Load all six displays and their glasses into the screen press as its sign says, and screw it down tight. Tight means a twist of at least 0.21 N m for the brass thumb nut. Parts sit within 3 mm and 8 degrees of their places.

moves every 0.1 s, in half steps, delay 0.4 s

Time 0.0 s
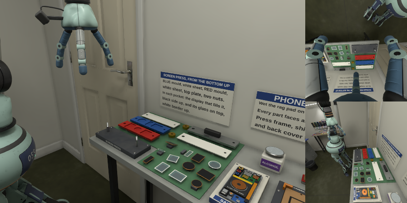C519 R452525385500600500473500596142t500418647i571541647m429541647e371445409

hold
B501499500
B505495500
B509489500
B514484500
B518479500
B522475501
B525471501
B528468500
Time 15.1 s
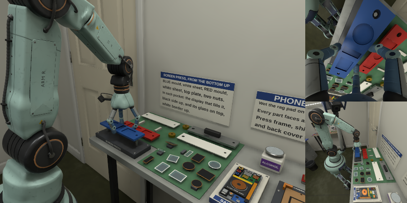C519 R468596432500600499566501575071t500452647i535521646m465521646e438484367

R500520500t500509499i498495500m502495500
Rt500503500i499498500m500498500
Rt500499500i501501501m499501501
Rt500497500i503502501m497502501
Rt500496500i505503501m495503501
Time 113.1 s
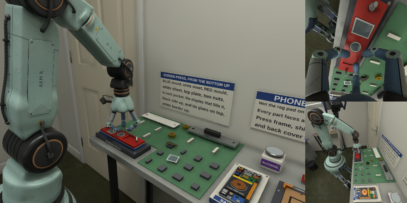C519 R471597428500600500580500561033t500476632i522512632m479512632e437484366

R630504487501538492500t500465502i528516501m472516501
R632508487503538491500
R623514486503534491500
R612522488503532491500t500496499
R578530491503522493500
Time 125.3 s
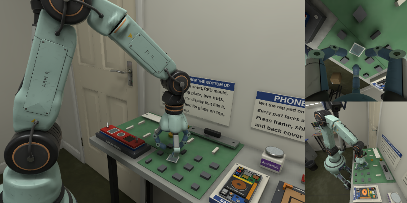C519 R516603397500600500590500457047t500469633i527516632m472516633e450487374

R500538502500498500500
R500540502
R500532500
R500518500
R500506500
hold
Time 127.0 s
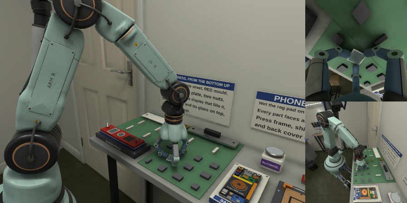C519 R516611398500600500591500458038t500477633i524514633m474514633e455490376

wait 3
Ri498500500m502500500
Rt500499500
hold
hold
Rt500501499i498499499
Ri497499499m503499499
hold
R500490500i498500499m502500499
R500470500i497499499m503499499
R493442505
R480418511500504500500
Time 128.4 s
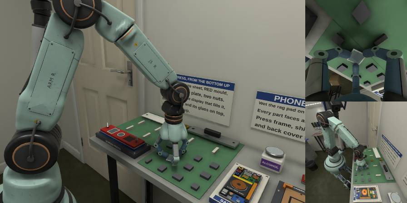C519 R516611398500600500591500458035t500477631i523512632m476513632e455490376

R452426528500510500500m503499499
R417462548500518502500
R397492561500522502500
R391502564500522500500
R391502562502522502500
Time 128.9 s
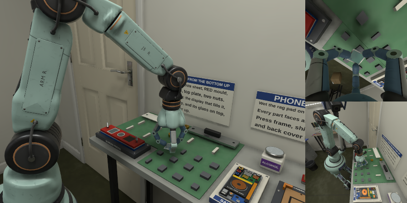C519 R514600399500600500590500457034t500478631i523512632m476513632e447486373

R395504562502522502500
R415512550502518502500
R448524531500512502500
R476526514
hold
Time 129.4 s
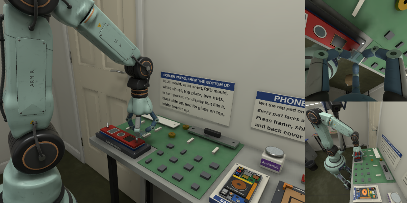C519 R485595415501600500579499439034t500478631i523512632m477512631e434483365

R498502500502500502500
hold
hold
R502512500
R502524498500502500500
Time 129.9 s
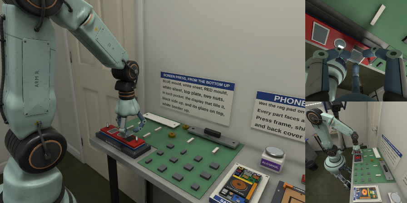C519 R475599421500600499575499434034t500478631i523512632m477512631e435483365

R502524500
R500518500
R500510500t500499501i499500500m501500500
Rt500495502i501502501m499502501
Rt500493502i503503501m498502501
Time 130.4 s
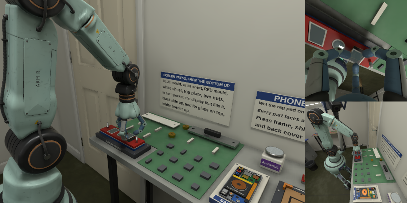C519 R475602421500600500574500433034t500478631i523512632m477512631e436483366

Rt500494501m498502501
hold
Rm499501500
hold
hold
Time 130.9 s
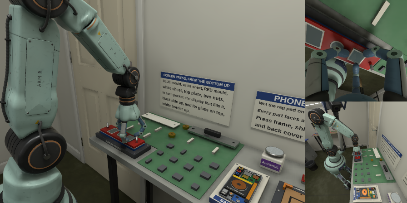C519 R475604421500600500574500433038t500474633i523513632m476513632e437484367

hold
Rt500497501i503502501m497502501
hold
hold
hold
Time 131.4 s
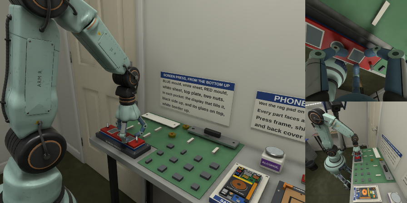C519 R475604421500600500574500433043t500470633i525515633m474515633e437484367

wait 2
R502478502500498500500
R506456511500492500500t500498502i505503507m495503507
R523444539500470500500t500491510i511506511m489506511
R540444569500446500500t500473512i519511510m481511510
R556462596500428500500t500475509i518510506m482510506
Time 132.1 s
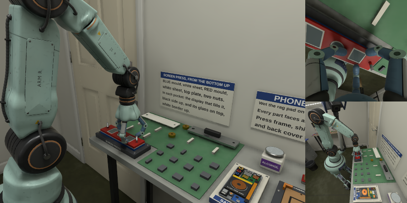C519 R475603421500600500574500433050t500468634i528516633m472516633e437484367

R562486609502418498500i513507503m487507503
R565498615502412498500
R568502617502412498500
R568502617502410498500
R567504615502410498500
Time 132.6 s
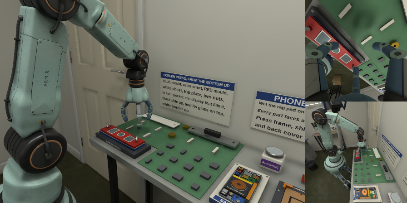C519 R483591435500600500593500464091t500445646i546526645m454527645e441485372

R559512604501420496500
R551524591501432496500
R534532559502456498500
R517534530502478498500
R506522509502490498500
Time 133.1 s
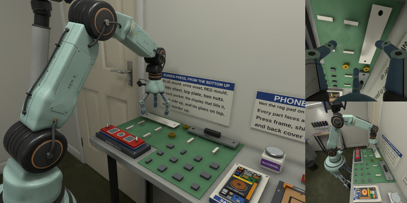C519 R503591469501600501585499552105t500440646i552530647m448530647e457496397

hold
hold
hold
R500516500
R502532500
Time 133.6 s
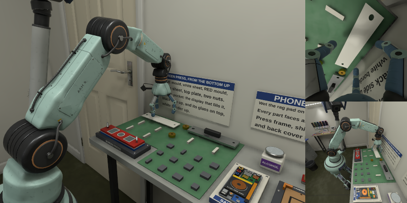C519 R509598481502600502566498575105t500440646i552530647m448530647e464506410

R502538500
R500538498
R500534498
R500528500
R500516500
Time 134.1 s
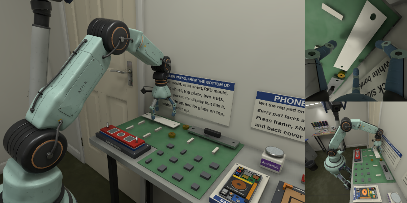C519 R509602481502600502566497575105t500440646i552530647m448530647e465507411

hold
Rt500510500i495497500m505497500
Rt500516500i489494500m511494500
Rt500514500
Rt500508500i489494499m511494499
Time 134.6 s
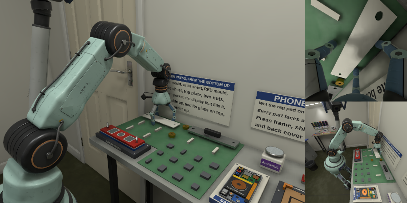C519 R509609480502600502566497575105t500440646i552530647m448530647e466509412

Ri496498500m504498500
Rt500503500i496498499m504498499
Rt500504500
Rt500505499
Rt500501500i498498500m503498500
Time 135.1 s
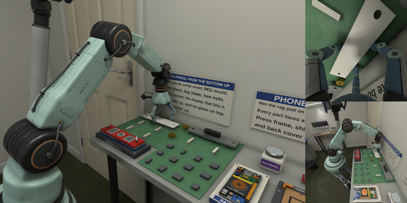C519 R509609480502600502566498575078t500452646i540523646m460523646e466509412

Rt500504500i493496499m507496499
Rt500505500i492495499m508495499
Rm506496499
Ri497496499m503496499
Ri499497499
Rm502496499
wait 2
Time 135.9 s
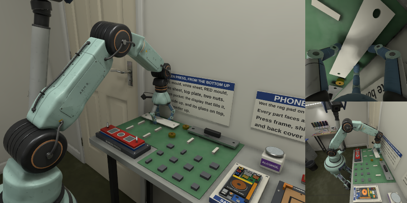C519 R509609480502600502566498575069t500453646i534521645m466521645e466509412

R498482498i499496499m501495499
R492460491
R475442470
R455438447
R440448429
R432464420t500506499i500496500m501496499
R429478414498502502500
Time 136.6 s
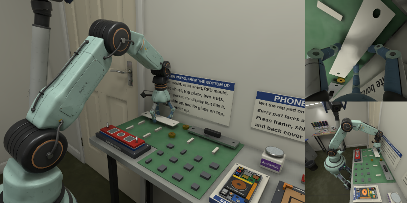C519 R508605479502600502566497575069t500452647i534520645m466520645e465507411

R427486413
R427490413
R425494413
R427498415
R432500418
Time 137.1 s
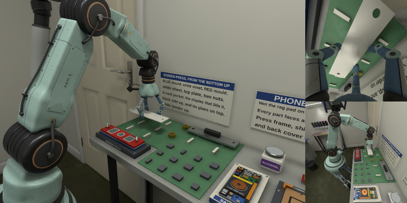C519 R492593460502600502566497575069t500452647i534520645m466520645e452492391

R449500437
R467500461
R485500482
R495500495
hold
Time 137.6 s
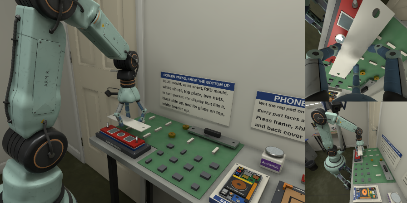C519 R473592437502600502567497574069t500452646i534520645m466520645e439484369

R500500500
R500502500
R500512500
R502522502500500502500
R502520502
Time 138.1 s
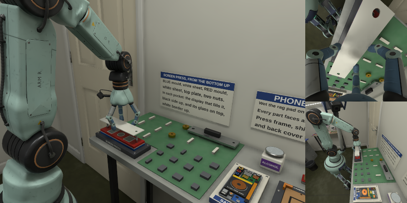C519 R468592431502600502567498574069t500452646i534520645m466520645e436483363

R500514500
R498508498
R500506500
R500504502
R500502500
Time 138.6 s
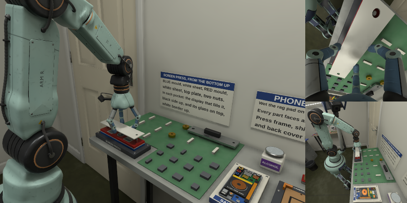C519 R469595432501600502567498574069t500452646i534520645m466520645e437484366

hold
hold
R500514500
R500528500
R500528500
R500520500t500505500i499497500m500497500
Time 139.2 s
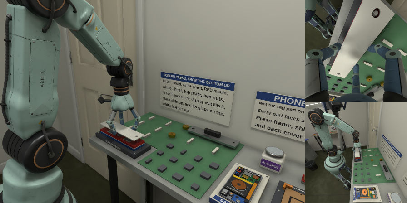C519 R469597431501600502567498574069t500452646i534520645m466520645e437484367

R500512500t500502500i500499500m500499500
Rt500499500i501501502m499501502
Rt500497500i503502502m497502502
Rt500496500i505502502m495502502
hold
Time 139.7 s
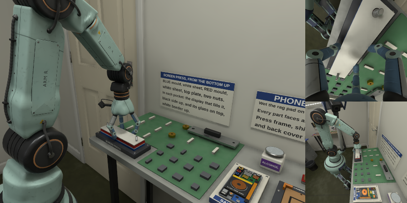C519 R468602431501600502567498574069t500451646i534519645m466520644e439484370

Rt500499500
Rt500502500
hold
hold
hold
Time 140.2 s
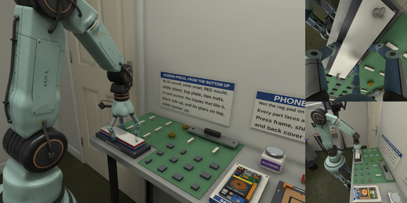C519 R469603432501600502567498574078t500447647i538522647m462522646e439484370

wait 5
R502496500
R512482500
R529468501t500506500i494497493m505497494
R568466505502500498500t500501500i489494486m510494487
R604474505503500495500t500499500i490494487m511494487
R624488504503500495500i491495492m510494492
R632496505505500495500t500503500i500500501m500500501
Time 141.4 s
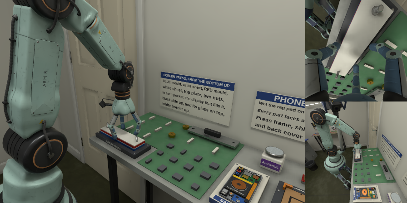C519 R469601431501600502567498574079t500448647i539522647m461523647e439484369

R635500506505500493500t500508500i499499502m501499502
R634500504505500493500t500509497i495498499m504497499
R632500505505500493500t500510492i498499497m501499497
R632500505505500493500t500506494m500500497
R635502506505500493500t500500499i498499499m503499499
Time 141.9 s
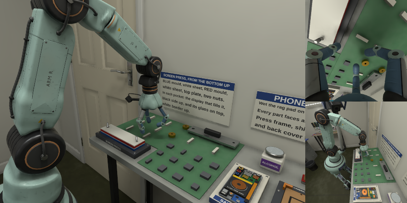C519 R501596433503600506567494574058t500451647i527515635m473516635e445486376

R637502506505500493500t500504498
R631502505505500493500t500510495i499499500m501500500
R618502505503500493500t500507494i496498498m503498498
R590502506503500493500t500502495i499499500m501499500
R561502504t500502496
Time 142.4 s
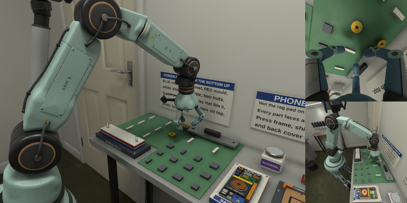C519 R537596435507599510566488574047t500461641i524514632m476514633e463495386

R529500501t500503498
hold
Rt500505500
R500500500t500503499i497499499m503498499
R500502502t500501500i499500500m501500500
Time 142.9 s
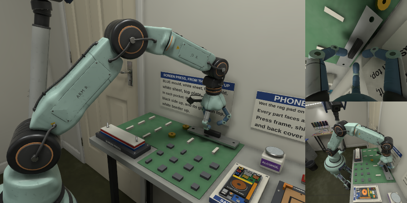C519 R561596436510599513565484574038t500469634i521512632m479512632e480508391

R503514504498500500500t500501500i501500500m499500500
R503528504496500503500
R505536505496500503500
R505538505498500502500
R503534504
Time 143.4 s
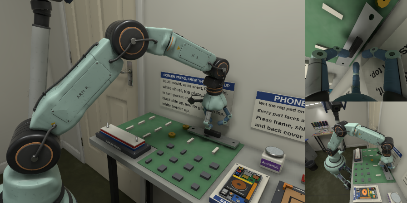C519 R562596436511599513565483574033t500474632i520512632m480512632e481509391

R502528502
R500516502
hold
hold
R500500500t500506500i495498500m505497500
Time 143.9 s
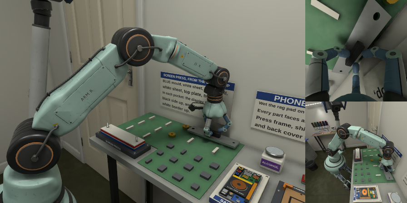C519 R563606437509599511566486574034t500475633i522512632m478512633e484513393

Rt500501500i499500500m501500500
Rt500504498i494497497m506497497
Rt500507496i491495494m509495494
Rt500510494i488493492m513493491
Ri491494494m510494494
Rt500510495i492494495m508493495
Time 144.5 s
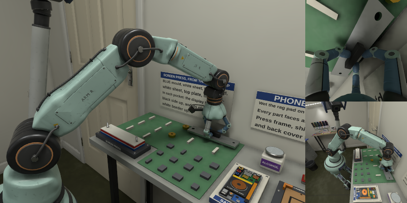C519 R563607437509599511566486574029t500478633i520511632m481511633e485514393

Ri494494497
hold
R500496500
R494478499
R484456499
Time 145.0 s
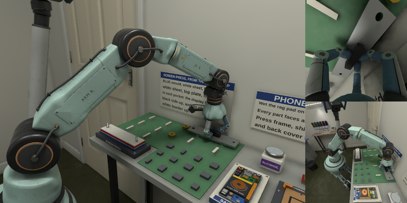C519 R563607437509599511566486574017t500479631i511510628m490510628e485514393

R451440496498500500500
R418438495
R395448493
R383464493498500502500
R381480491
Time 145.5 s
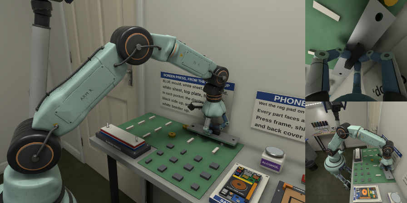C519 R562602437509599511566486574016t500480632i509509628m491509628e483512393

R379486491499500504500
R377492492497500505500
R377496492
R379498491
R379498491499500504500
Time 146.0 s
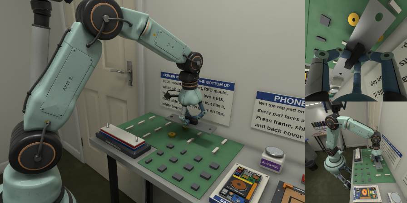C519 R534591435509599509566487574015t500480632i509509628m491509628e462494385

R379498491497500505500
R377498492
R377498492499500504500
R385500492499500504500
R410500494
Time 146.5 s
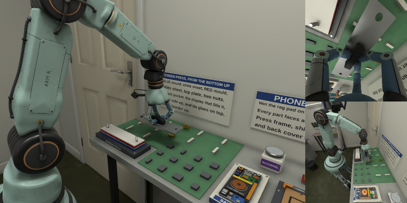C519 R501590433508599508566489574015t500479632i509509628m491509628e443485374

R441498496
R469498499
R490500500498500502500t500510494i497494497m503494497
hold
hold
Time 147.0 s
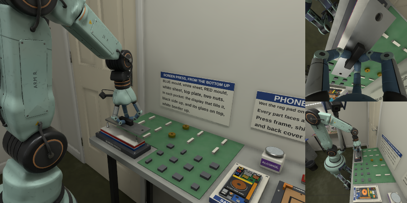C519 R471590430506600506566491575015t500479632i509509628m491509628e433483360

R500504502497500505500
R501512504493500507500
R501514504
R500512500
R500510498
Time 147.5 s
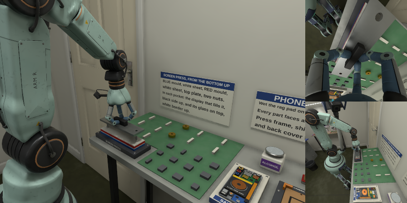C519 R467590430505600505566493575015t500480632i509509629m491509629e433483358

R500508500
R500508500
R500506500
R500502500
hold
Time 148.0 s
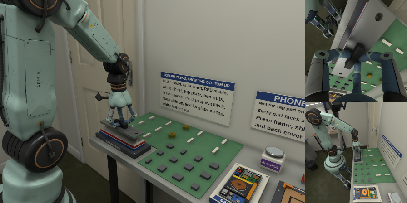C519 R467593430502600502566497575015t500480632i509509629m491509629e435483363

hold
R500510500
R500522500
R500522500
R500516498t500508495i498496497m502495497
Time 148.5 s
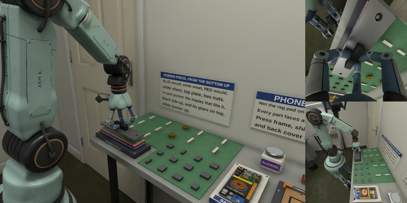C519 R467595430502600502566497575015t500480632i509509629m491509629e436483364

R500510500t500503498i499498499m501498499
Rt500499500i501501500m499501500
Rt500497500i503502500m497502500
R500500500t500495500i505503501m495503501
hold
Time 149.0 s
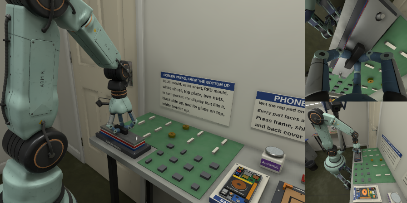C519 R467600430502600502566497575015t500479632i509509628m491509628e437484366

Rt500498500i505502501m495501501
Rt500501500i506500502m495500502
Ri506500502m495500502
Ri505500502m495500502
Ri503500502m497500502
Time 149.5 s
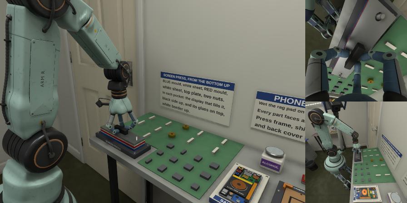C519 R467600430502600502566497575025t500474632i513512629m487512629e437484366

Rm498500501
Ri501500501m499500501
hold
hold
R500480500
R506462501500494500500t500497500i504502500m496502500
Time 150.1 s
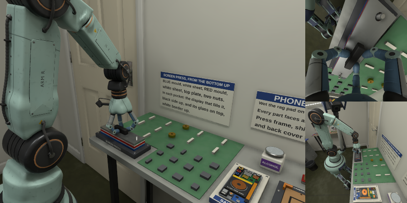C519 R467600430502600502566497575032t500475632i520512632m480512632e437484366

R535462506498472500500
R569474513498448500500
R594488517498430498500
R606496517496420499500
R610500518496416499500
R613500520498414498500
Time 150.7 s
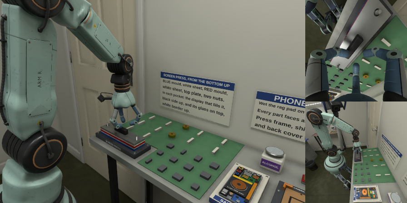C519 R472593431502600502555497584039t500473632i523514632m477513632e436483365

R610500518498414498500
R606504517498418500500
R590522516498430500500
R569538513500446498500
R538544508500470498500
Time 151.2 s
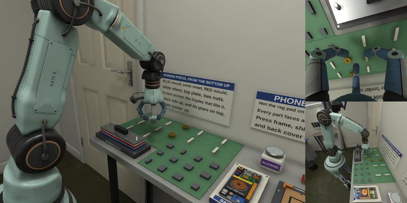C519 R501592436500600501482499598040t500473632i524514632m476514633e447487378

R512542502
R500524500
R498508500
hold
hold
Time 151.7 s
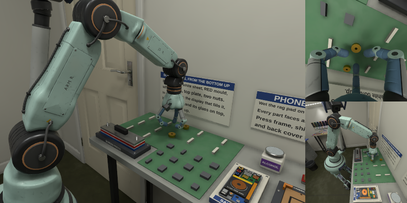C519 R520600440499600500438500578040t500473632i524514632m476514633e462495389

R500520500
R500542498
R500548498
R500540500
R500524500
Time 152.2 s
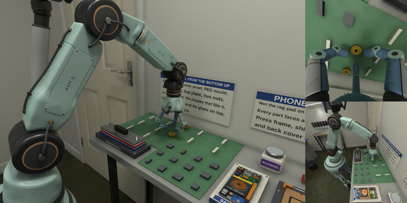C519 R520602440500600500438500579040t500473632i524514632m476514633e463496390

hold
hold
Rt500506500i496497500m504498500
hold
Rt500505500i496498500m504498500
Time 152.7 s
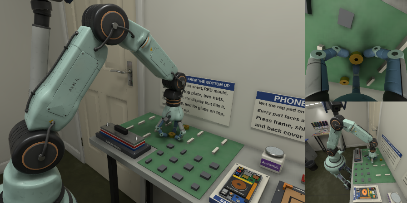C519 R519612439500600500438500579040t500473632i524514632m476514633e466499393

Rt500503500i496498500m504497500
Ri496498500m504497500
Rt500499500i496498500m504497500
Rt500499499i498499498m502499498
Rt500502498i495497497m505498497
Rt500505497i493497495m507497495
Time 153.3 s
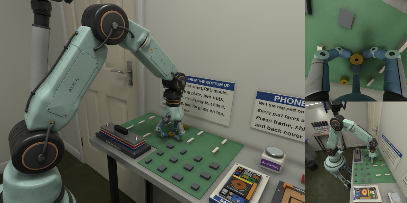C519 R519612439500600500438500579030t500478632i520512633m480512633e466499392

hold
hold
R498478498500498500500i494497497
R493454495500492500500
R475434484502474500500
R457424471500452500500
